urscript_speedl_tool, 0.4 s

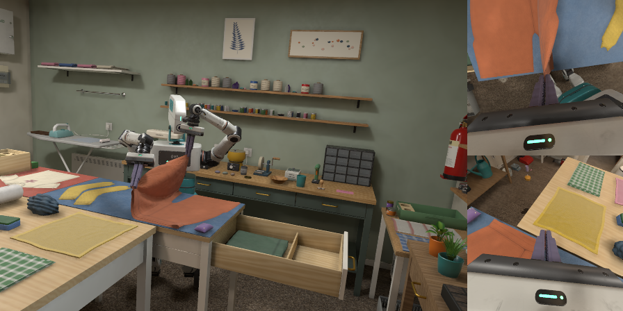R -422 427 1457, 0 71 -71, -100 0 0, 4. L -234 338 1852, -10 99 -6, -95 -8 31, 4. Base. Camera 724, 1 17 98, 100 -8 0

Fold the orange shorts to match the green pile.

speedl(in_tool([-0.013, 0.110, -0.014, -0.10, 0.00, 0.10]), a=5) # right
rq_move(255) # right
speedl(in_tool([0.026, 0.049, 0.006, -0.02, 0.00, 0.14]), a=5) # left
rq_move(254) # left
set_base([0.006, 0.000, 0.160])
